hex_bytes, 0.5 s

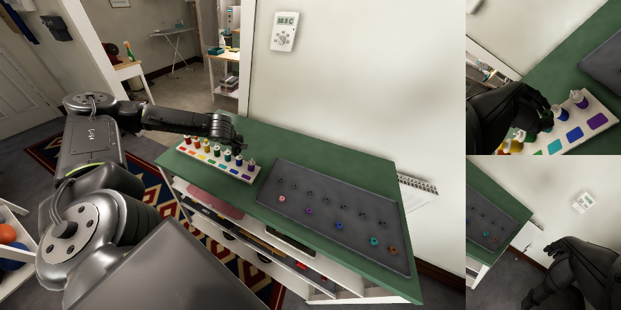R 535 279 -87, 0 100 0, 61 0 79, 81, tips 13 -10 103, 18 89 104, 3 90 105, -11 90 102, -24 88 86. L 14 442 445, 0 100 0, -43 0 -90, 13, tips 13 -26 105, 20 -52 106, 5 -52 105, -8 -34 48, -18 -34 44. Base. Head 38 46. Camera 562, 0 72 70, 100 0 0

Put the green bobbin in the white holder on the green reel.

8048017FF80080080000080080080080080080080080080080080080080080080038E67D83F7FC7FA70CFFF8008008008008008008008008008008008007FC7F47F3800800800800800
